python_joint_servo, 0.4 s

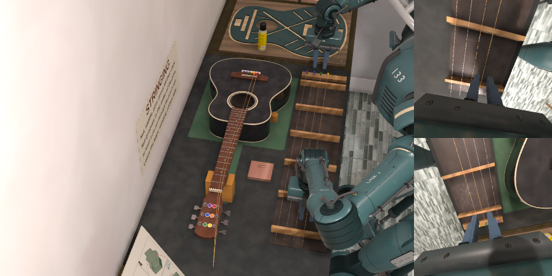R joints 102 92 -116 125 -98 78 125, 318 -387 823, 1 1 -100, 100 -1 1, 20. L joints 84 59 -114 134 66 -72 -11, 291 211 758, 0 0 -100, -100 2 0, 16. Torso joints 321. Base. Camera 284 1339 2086, 17 -71 -69, -98 -22 -2
right.servo_j([1.784, 1.599, -2.018, 2.183, -1.708, 1.365, 2.179])
right.gripper.move(0.020)
left.servo_j([1.461, 1.027, -1.993, 2.339, 1.159, -1.254, -0.194])
left.gripper.move(0.016)
torso.move(0.321)
base.move(0.000, 0.000, 0.000)

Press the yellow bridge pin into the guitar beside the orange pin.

right.servo_j([1.673, 1.722, -2.080, 2.067, -1.783, 1.208, 1.967])
